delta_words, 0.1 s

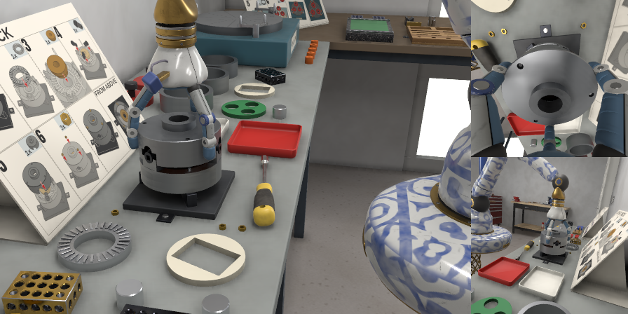R -87 325 770, -1 100 0, -68 0 73, 125, tips 0 -71 147, 61 36 147, -61 36 147. Base. Camera 426, 0 42 91, 100 0 0

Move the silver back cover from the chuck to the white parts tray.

R up 25 tipaway 0 close 15t500531501i458475498m543474497 B500500500
